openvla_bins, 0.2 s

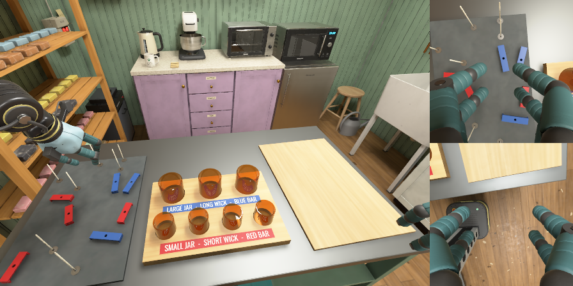R 371 146 321, 0 64 77, 100 0 0, 76, tips 19 -46 131, 19 46 131, -19 46 131, -19 -47 131. L -345 33 526, -2 43 90, 100 -3 4, 31, tips 19 21 132, 19 -26 132, -19 -26 132, -19 26 132. Base. Camera 547, 0 -78 -62

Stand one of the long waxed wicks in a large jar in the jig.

128 128 128 128 128 128 175 128 128 128 128 128 128 128 128 128 128 128 128 126 115 162 138 126 128 40 128 127 127 128 130 128 128 130 128 128 126 128 128 128 128
